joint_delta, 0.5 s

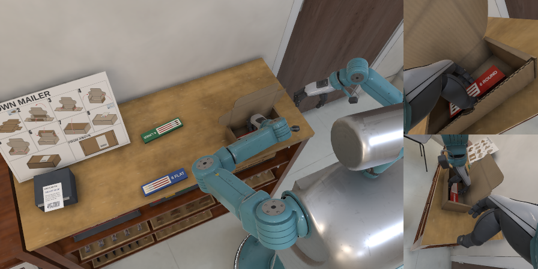R joints 45 46 -29 118 72 -81 -11, 462 -188 922, 0 0 -100, 52 85 0, 62, tips 15 8 124, 21 86 125, 4 86 126. L joints 63 16 -81 106 19 -95 84, 473 12 818, 0 0 -100, -100 -5 0, 36, tips 14 -19 124, 21 -70 125, 4 -71 125. Torso joints 266. Base. Camera -40 516 1964, 45 -23 -87, -40 -91 3

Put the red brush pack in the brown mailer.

R500500500499500500499501t501500500i500500500m500500500 L498502499501499503502507t500504500i500496500m500496500
